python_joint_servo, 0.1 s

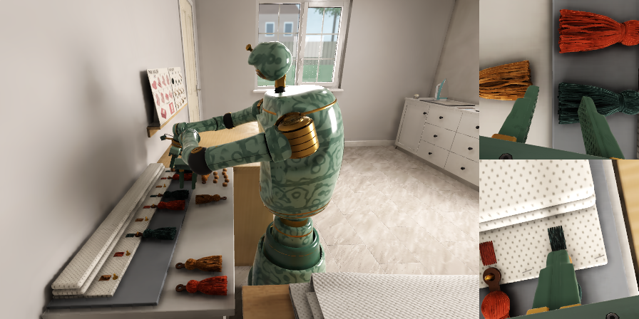R joints 67 50 -64 91 83 -88 -116, 595 -316 836, 35 0 -94, -1 -100 0, 0. L joints 81 -10 -85 70 115 -141 29, 466 -46 850, 7 34 -94, 98 -22 0, 43. Torso joints 272. Base. Camera 272 896 1350, -3 -93 -37, -100 4 -1
right.servo_j([1.174, 0.870, -1.114, 1.580, 1.450, -1.533, -2.029])
right.gripper.move(0.000)
left.servo_j([1.408, -0.169, -1.485, 1.220, 2.011, -2.455, 0.502])
left.gripper.move(0.043)
torso.move(0.272)
base.move(0.000, 0.000, 0.000)

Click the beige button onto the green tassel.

right.servo_j([1.173, 0.868, -1.118, 1.578, 1.450, -1.535, -2.027])
left.servo_j([1.476, -0.166, -1.562, 1.204, 2.180, -2.392, 0.804])
torso.move(0.270)
